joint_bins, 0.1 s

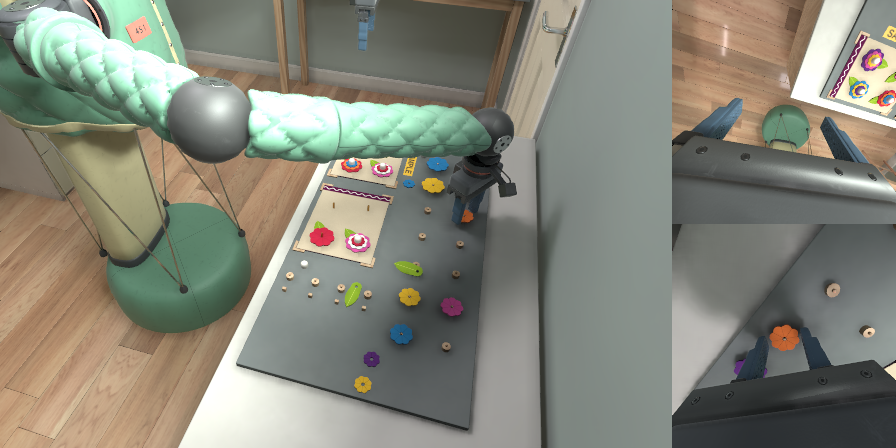R joints 98 33 -113 71 -78 74 75, 966 -250 34, 0 0 -100, -63 -78 0, 45. L joints 94 49 -84 119 -84 97 -110, 668 178 208, 0 0 -100, 0 -100 0, 110. Torso joints 580. Camera 839 -1006 739, -14 68 -72, 98 21 0

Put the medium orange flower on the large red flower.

128 128 128 128 128 128 128 105 128 128 128 128 128 128 128 255 128
